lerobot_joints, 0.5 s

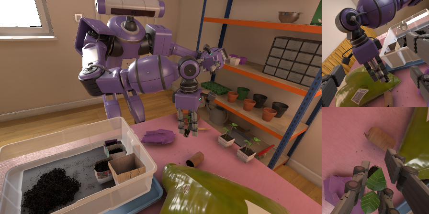R joints 102 40 -51 81 -108 96 24, 683 17 170, 11 11 -99, 56 -83 -3, 21. L joints 25 73 18 120 136 -44 103, 534 174 347, 38 -92 -13, -87 -31 -38, 103. Torso joints 360. Camera 1076 -383 569, -73 47 -49, 52 85 6
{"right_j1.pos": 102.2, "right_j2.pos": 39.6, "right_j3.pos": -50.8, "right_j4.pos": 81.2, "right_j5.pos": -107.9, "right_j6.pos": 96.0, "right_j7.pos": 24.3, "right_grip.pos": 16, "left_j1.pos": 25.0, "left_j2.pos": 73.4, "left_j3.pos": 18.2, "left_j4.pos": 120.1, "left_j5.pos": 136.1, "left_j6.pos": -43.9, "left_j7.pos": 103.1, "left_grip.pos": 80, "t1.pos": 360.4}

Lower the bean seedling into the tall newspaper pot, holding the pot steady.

{"right_j1.pos": 102.1, "right_j2.pos": 49.5, "right_j3.pos": -49.2, "right_j4.pos": 82.7, "right_j5.pos": -101.1, "right_j6.pos": 100.0, "right_j7.pos": 0.7, "right_grip.pos": 16, "left_j1.pos": 40.0, "left_j2.pos": 82.5, "left_j3.pos": -16.5, "left_j4.pos": 132.9, "left_j5.pos": 120.7, "left_j6.pos": -1.4, "left_j7.pos": 118.7, "left_grip.pos": 80, "t1.pos": 360.4}
